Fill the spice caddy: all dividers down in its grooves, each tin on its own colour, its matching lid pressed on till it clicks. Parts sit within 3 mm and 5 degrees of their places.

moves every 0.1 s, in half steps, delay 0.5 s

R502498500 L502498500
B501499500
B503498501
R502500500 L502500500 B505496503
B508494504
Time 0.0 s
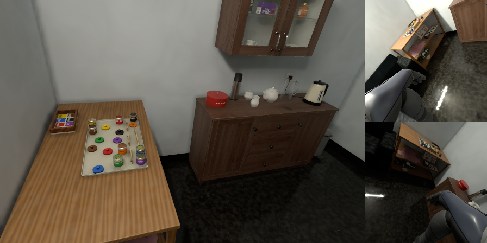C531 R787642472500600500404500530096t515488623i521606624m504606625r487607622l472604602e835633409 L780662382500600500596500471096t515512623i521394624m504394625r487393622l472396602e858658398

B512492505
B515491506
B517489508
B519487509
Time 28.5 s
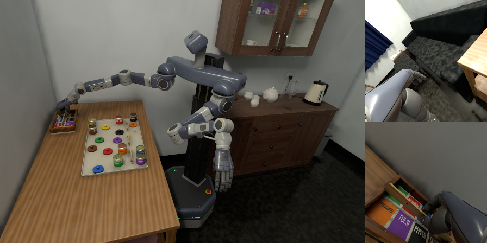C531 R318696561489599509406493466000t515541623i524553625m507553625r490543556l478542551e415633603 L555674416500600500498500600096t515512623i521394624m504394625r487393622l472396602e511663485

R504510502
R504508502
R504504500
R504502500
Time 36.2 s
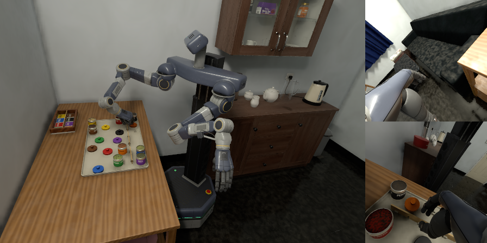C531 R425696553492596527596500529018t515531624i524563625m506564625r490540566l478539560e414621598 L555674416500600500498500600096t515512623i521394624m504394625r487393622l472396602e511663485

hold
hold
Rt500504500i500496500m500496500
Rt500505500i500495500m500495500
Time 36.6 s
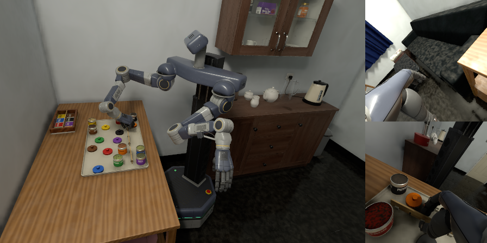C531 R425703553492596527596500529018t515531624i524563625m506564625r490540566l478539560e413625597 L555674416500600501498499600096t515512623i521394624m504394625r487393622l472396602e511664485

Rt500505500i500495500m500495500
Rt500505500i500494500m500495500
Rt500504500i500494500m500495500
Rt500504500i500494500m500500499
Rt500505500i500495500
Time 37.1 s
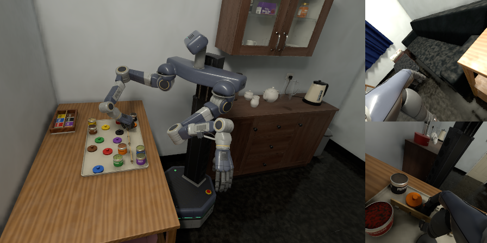C531 R425703553492596527596500529012t515533624i524560626m506561625r490540566l478539560e413625597 L555674416500600500498500600096t515512623i521394624m504394625r487393622l472396602e511663485

Rt501509497i499495498m500495498
Rt503526488i496487493m499486494r500500498l500500498
Rt506539476i494479488m499479489r500500497l501500497
Rt507541474i494476487m499479488
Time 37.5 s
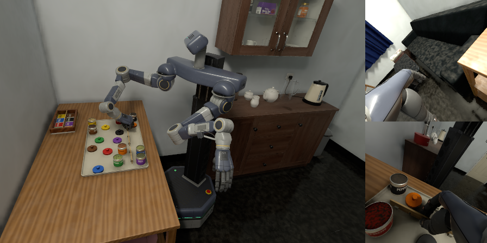C531 R425703553492596527596500529003t515538625i524554626m506557626r490540566l478539560e413625597 L555674416500600500498500600096t515512623i521394624m504394625r487393622l472396602e511663485

Rt507540474i495476487r500500497l501501497e502524506 Le500500502
Rr500500497e505548514
Rl501500498e507558513
Rm499479487r500500497l500500498e509558511
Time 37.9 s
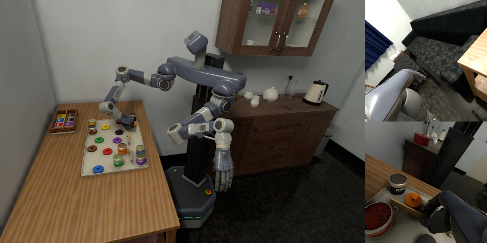C531 R425703553492596527596500529000t515541624i523554626m505555624r490540564l478539558e413625597 L555674416500600500498500600096t515512623i521394624m504394625r487393622l472396602e511663485

R500486502500504502500
R494466504500508502500t506539475r500501497l500500498
R488450505500518502500e501472514
R479448506500528500500l500501498e503472518
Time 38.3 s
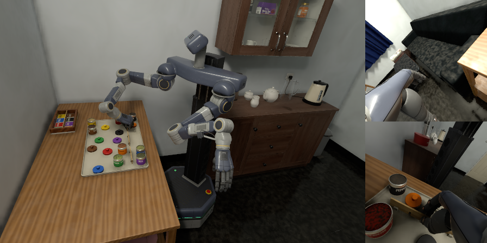C531 R425703553492596527596499529000t515542623i523554626m505555625r490540561l479540555e414633600 L555674416500600500498500600096t515512623i521394624m504394625r487393622l472396602e511663485

R473456508500534500500r499501498e506478525
R471462508500536500500
R471470508500538500500
R473476508500538500500r500502499l500501499
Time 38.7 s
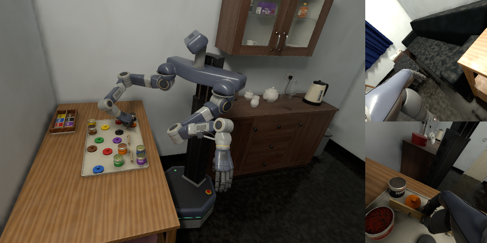C531 R423697554494596527598500522000t515542623i524554626m507554624r490540558l479540553e415634603 L555674416500600501498499600096t515512623i521394624m504394625r487393622l472396602e511663485

R473480508500538500500
R473484510500538500500e507492517
R473490508500538500500
R471492508500536502500
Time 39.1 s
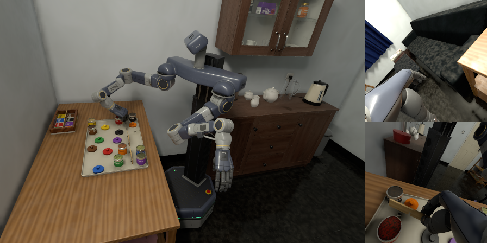C531 R418689555500596528600500499000t515542623i524554626m507554624r490541556l478541551e416631607 L555674416500600500498500600096t515512623i521394624m504394625r487393622l472396602e511663485

R471494508500536502500
R473496510500538500500
R473498510500538500500e509498517
R473498510500536502500
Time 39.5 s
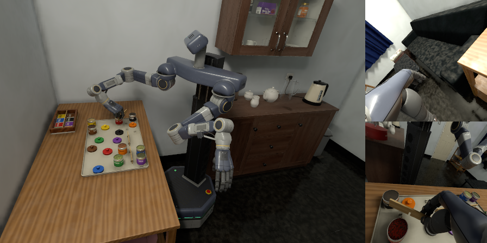C531 R411685557510596526594500466000t515542623i524554626m507554624r490543556l478542551e419629613 L555674416500600500498500600096t515512623i521394624m504394625r487393622l472396602e511663485

R473498508500536502500
R473498508500538500500
R473498510500538500500
R475498510500538500500e511498517
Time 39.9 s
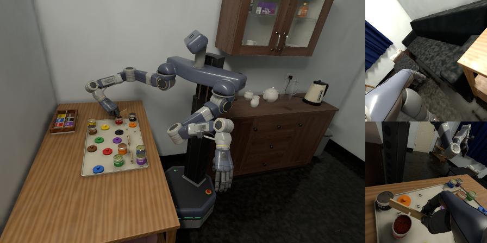C531 R404685559517596522581500441000t515542623i524554626m507554624r490543556l478542551e421630617 L555674416500600500498500600096t515512623i521394624m504394625r487393622l472396602e511663485

R475498510500536500500
R473498510500536502500
R473498508500538502500
R473498510500538500500t506538476m498479487
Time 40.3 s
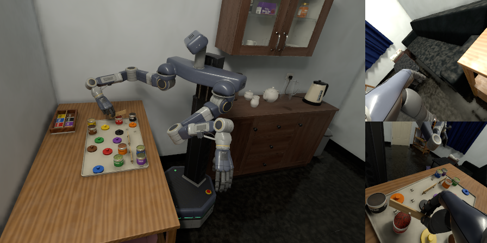C531 R398684560522596517561500421000t515542623i524554626m507554624r490543556l478542551e424631622 L555674416500600500498500600096t515512623i521394624m504394625r487393622l472396602e511663485

R473498510500538500500e511500515
R473498508500538502500e517496519
R475496510500536502500e517496519
R475498510500536500500
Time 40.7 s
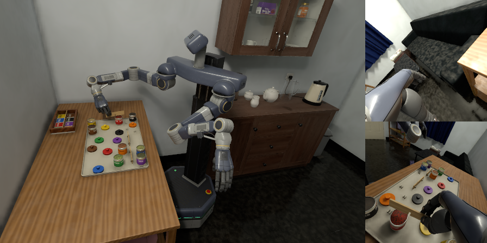C531 R392684562526596510536500407000t515542623i524554626m507554624r490543556l478542551e427631626 L555674416500600500498500600096t515512623i521394624m504394625r487393622l472396602e511663485

R475498510500538500500
R475498508498538502500
R475498510500536502500
R475498510500536500500e513494513
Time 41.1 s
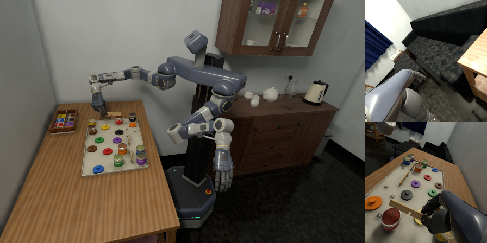C531 R386684563527596502508500400000t515542623i524554625m506554624r490543556l478542551e430631630 L555674416500600500498500600096t515512623i521394624m504394625r487393622l472396602e511663485

R475498510500538500500e513492513
R475498510500538500500e513492513
R475498508500538502500e513492513
R475496508500538502500e511492511
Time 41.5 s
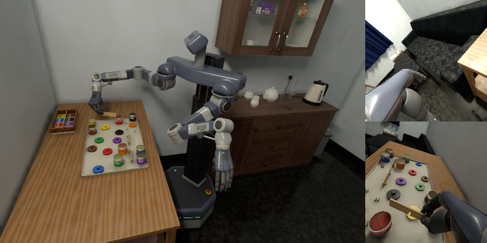C531 R379684565527596494480500402000t515542623i524554625m506554624r490543556l478542551e434632634 L555674416500600500498500600096t515512623i521394624m504394625r487393622l472396602e511663485

R475496508500538500500e509488509
R477500510500536500500e509484509
R477500510500536502500
R475496508500538502500
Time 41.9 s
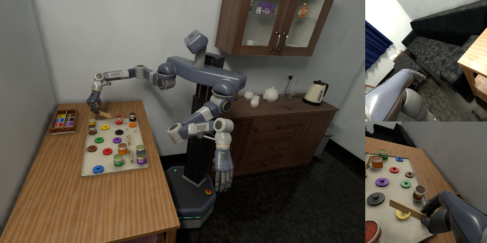C531 R373684567524596487453500412000t515542623i524554625m506554624r490543556l478542551e437630637 L555674416500600500498500600096t515512623i521394624m504394625r487393622l472396602e511663485

R475496508500538500500
R475498510500538500500
R475498510500538500500
R477498508500538500500t506537477m498479486e493460491
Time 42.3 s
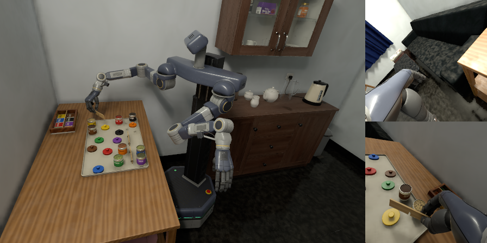C531 R367685568519596481430500429000t515542623i524554625m506554624r490543556l478542551e439627639 L555674416500600500498500600096t515512623i521394624m504394625r487393622l472396602e511664485

R477498506500538500500e491450487
R475498508500538502500e485452481
R475500508500536502500e482452474
R475500508500538500500
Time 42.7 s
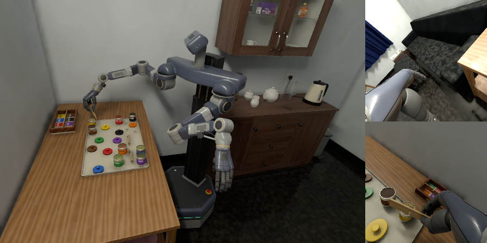C531 R361684570514596476414500449000t515542623i524554625m506554624r490543556l478542551e440624640 L555674416500600500498500600096t515512623i521394624m504394625r487393622l472396602e511663485

R477500508500538500500e479456466
R477500506500538500500e482478474
R477500508500538500500e481498480
R475500508500538500500e480500478
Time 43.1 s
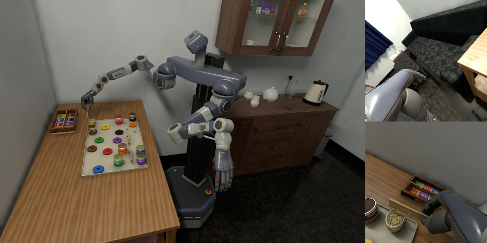C531 R354685572505596473402499478000t515542623i523554625m507554624r490543556l478542551e438611636 L555674416500600500498500600096t515512623i521394624m504394625r487393622l472396602e511663485

R475500508498540500500e477512480
R475500506500540500500e477514480
R475502506500538500500e474508472
R475502506500538500500
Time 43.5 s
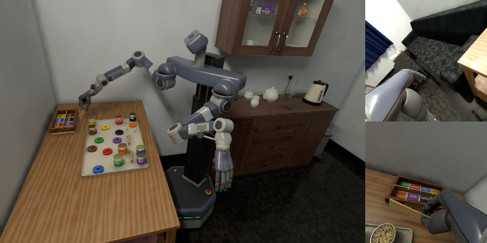C531 R348685573498596473400499506000t515542623i523554625m507554624r490543556l478542551e434606630 L555674416500600500498500600096t515512623i521394624m504394625r487393622l472396602e511663485

R475500508500538500500
R475502508500538500500
R477502508500538500500
R477502506500538502500e471508456
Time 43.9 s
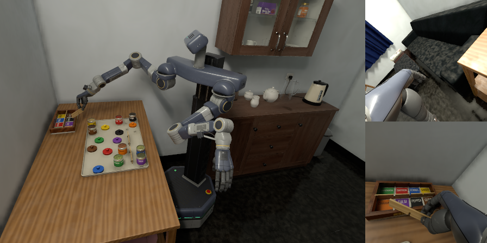C531 R342686574490596474406500534000t515542623i523554625m507554624r490543556l478542551e429607625 L555674416500600500498500600096t515512623i521394624m504394625r487393622l472396602e511663485

R475502506500538500500e472508452
R475502506500538500500
R475502506500538500500
R475502506500538500500
